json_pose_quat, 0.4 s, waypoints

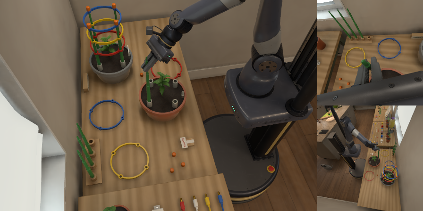R 528 -65 374, 66 22 -72, 32 -95 0, 8. Base. Camera 598 684 1213, -9 -55 -83, -98 17 -1
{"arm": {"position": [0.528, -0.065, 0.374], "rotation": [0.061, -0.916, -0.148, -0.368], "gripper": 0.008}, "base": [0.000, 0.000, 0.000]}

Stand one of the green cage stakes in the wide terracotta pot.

{"arm": {"position": [0.527, -0.065, 0.356], "gripper": 0.000}}
